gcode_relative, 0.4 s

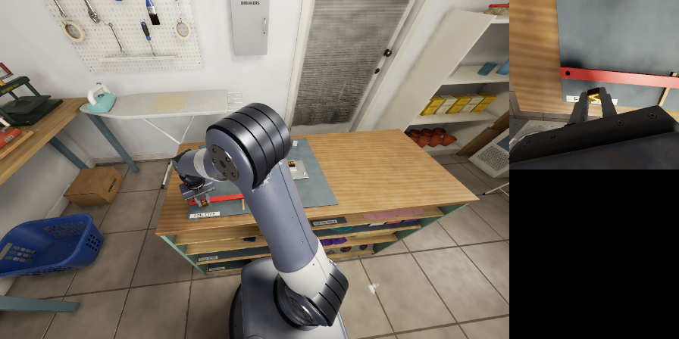R 396 311 55, 0 0 -100, 37 -93 0, 23. Base. Head -6 49. Camera 18 146 655, 66 -7 -75, -11 -99 0

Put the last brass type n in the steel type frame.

G91 G1 X39.1 Y-85.1 Z14.7 A-0.2 B-0.2 C17.9 S11.3
